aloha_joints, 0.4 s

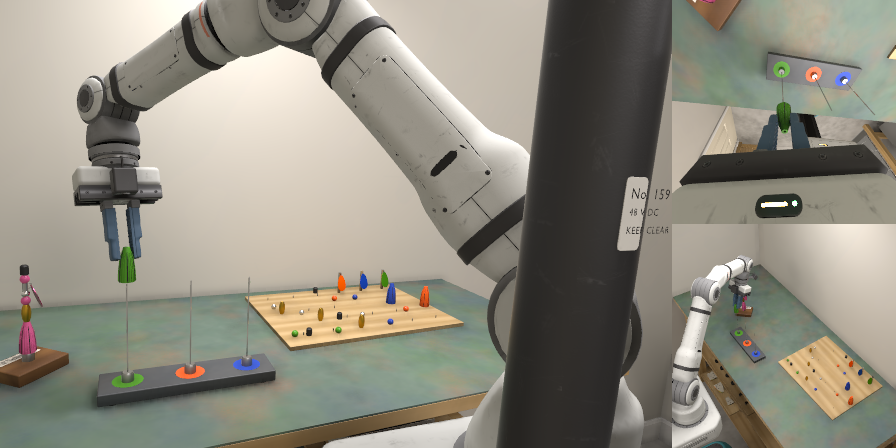R joints -39 39 73 7 86 20, 485 383 216, -31 -10 -94, 30 -95 1, 17. Torso joints 496. Base. Camera -245 342 376, 92 -36 -15, -35 -93 6
[-0.688, 0.686, 1.270, 0.118, 1.499, 0.356, 0.15, 0.496, 0.000, 0.000, 0.000]

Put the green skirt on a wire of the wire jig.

[-0.687, 0.706, 1.296, 0.123, 1.458, 0.340, 0.00, 0.496, 0.000, 0.000, 0.000]
